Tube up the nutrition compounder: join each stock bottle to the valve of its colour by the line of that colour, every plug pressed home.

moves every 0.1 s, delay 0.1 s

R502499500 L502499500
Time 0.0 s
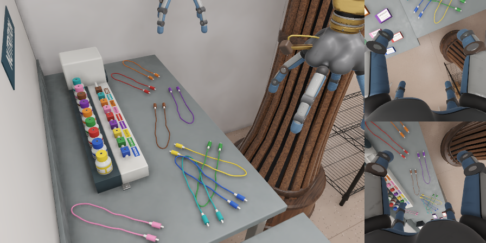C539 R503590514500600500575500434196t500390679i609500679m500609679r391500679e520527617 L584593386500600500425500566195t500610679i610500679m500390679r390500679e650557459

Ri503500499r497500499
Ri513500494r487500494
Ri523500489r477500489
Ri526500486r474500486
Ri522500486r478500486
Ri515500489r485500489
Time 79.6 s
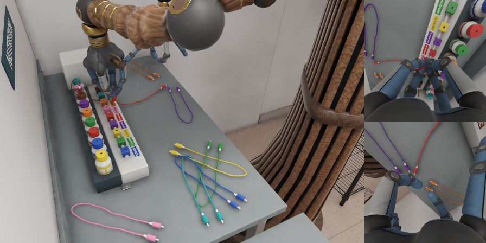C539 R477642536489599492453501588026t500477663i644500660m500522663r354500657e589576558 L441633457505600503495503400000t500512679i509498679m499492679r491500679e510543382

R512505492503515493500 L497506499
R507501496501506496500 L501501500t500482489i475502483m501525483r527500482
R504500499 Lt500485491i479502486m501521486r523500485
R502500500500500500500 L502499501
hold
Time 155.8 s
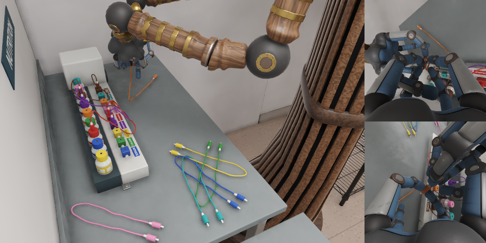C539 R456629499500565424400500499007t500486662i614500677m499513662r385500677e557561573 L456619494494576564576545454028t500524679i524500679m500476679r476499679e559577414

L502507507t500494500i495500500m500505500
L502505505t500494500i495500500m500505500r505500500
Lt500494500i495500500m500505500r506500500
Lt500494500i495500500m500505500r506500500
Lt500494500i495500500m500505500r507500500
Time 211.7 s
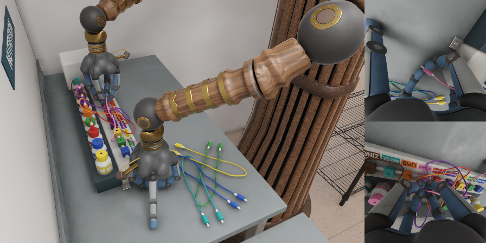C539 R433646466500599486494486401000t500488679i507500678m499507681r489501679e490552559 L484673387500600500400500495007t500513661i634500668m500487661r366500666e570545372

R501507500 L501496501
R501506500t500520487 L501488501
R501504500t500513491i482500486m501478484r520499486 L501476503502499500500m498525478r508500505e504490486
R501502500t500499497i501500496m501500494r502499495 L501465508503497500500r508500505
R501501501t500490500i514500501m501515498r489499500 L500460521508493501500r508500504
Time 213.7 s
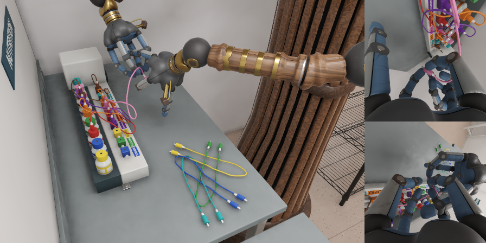C539 R466618471545577454487455412028t500476679i524500679m500524679r476500679e508559577 L472628465441564549436500423007t500513661i628500672m500487661r383500676e613573398

R503498499
hold
L502500500
Rm501501500
hold
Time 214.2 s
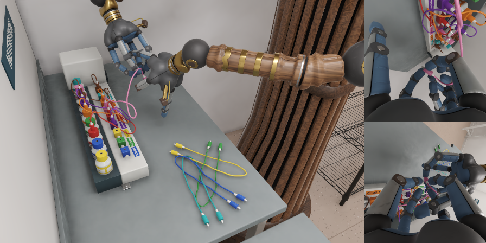C539 R466618470546576454487455412028t500476679i524500679m499523679r476500679e508559576 L472629466441564549436500423007t500513661i628500672m500487661r383500676e613574399

hold
Rm501501501 L502499499
hold
hold
hold
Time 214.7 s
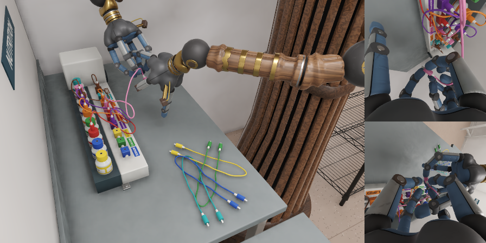C539 R466618470546576454487455412028t500476679i524500679m500524679r476500679e508559576 L472629466441564549436500423007t500513661i628500672m500487661r383500676e613573399

R504500498501500501500
R506502496502500502500t500503500i498500500m500497500r502500500
R507504495502500502500t500505500i495500500m500495500r505500500
R507505494501500502500t500505500m500494500 Lt501484486m497525478r501500501
R506504495501500501500t500505500i495500500m500494500r505500500
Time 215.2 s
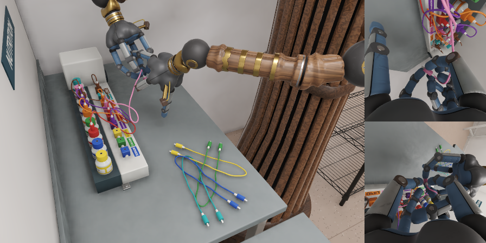C539 R468619469544578456488457411021t500480679i521500679m500521679r479500679e509560576 L472629466441564549436500423007t500513661i628500672m500487661r383500676e613573399

R505502497t500505500i495500500m500494500r505500500 Lt500483486m500526477
Rt500505500i495500500m500494500r505500500
R502500499t500505500i495500500m500494499r505500500
Rt500506500i494500500m500493499r505500500
Rt500506500i494500500m500494500r506500500
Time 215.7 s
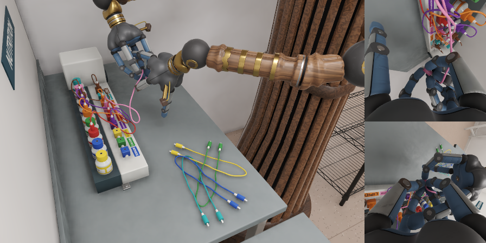C539 R469620468544579457488457410006t500487679i515500679m500512679r485500679e509560575 L472629466441564549436500423006t500513661i628500672m502487661r384500677e613573399

Rt500501499i499500499m500494499r506500499
Rm500499499r507500499
Rr509500500
Rt500501499r509501500
Rt500502499i498500499m500496498r510501498
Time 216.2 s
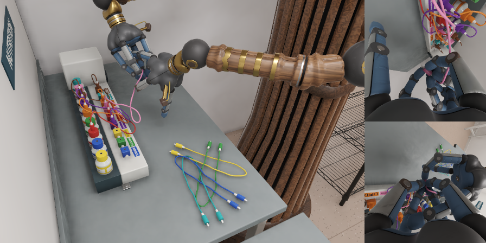C539 R469620468544579457488457410005t500487679i514500679m500512680r490499682e509560575 L472629466441564549436500423006t500513660i628500672m502487661r384500677e613573399

Rt500507496i491500495m500489494r511501491
Rt500506497i490500495
Rr510501492
Rt500506497i489500495m500490495r510500493
Ri488500494m500489494r511500493
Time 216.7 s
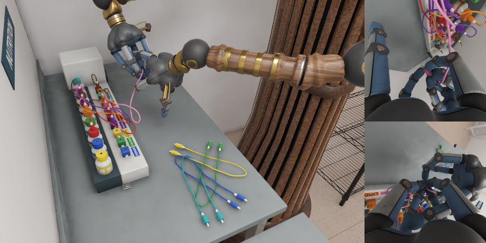C539 R469620468544579457488457410000t500489678i514500679m500509679r493500679e509560575 L472629466441564549436500423006t500512660i628500672m502487661r384500677e613573399

Rt500507496i487500493m500487493r513500492
R502499500t500508495i486501492m500486492r514500491
Rt500509495i485501491m500485491r515500491 Lt500486488i503500498m497523480r497500498
Ri484501491m500484491r516500490 Lt500495495i505500496m497511491r486500492
Rt500510494i483501490m500483490r517500489 Lt500506501i512500491m497496500r483500491
Rt500511493i482501489m500482489r518500488 Lt500510502m498491502r478500486
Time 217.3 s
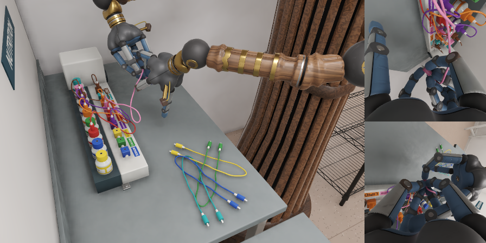C539 R469620468544579457488457410000t500490678i514499679m500508679r493500679e509560575 L472629466441564549436500423008t500514661i629500671m502486661r377500673e613573399

Rt500512493i480501488m500481488r520500487 Lt500510503i511500492m497490503r482500487
Rm500480487r521500487 Lt500506502m498491503r487500490
Rt500513492i478501487m500479486r522500486 Lt500501500i505500496m500497501r489500491
Rt500514492i477501486m500478486r523500485 Li505500496r489500490
Rt500515491i476501485m500477485r524500484 Li505500495r488500489
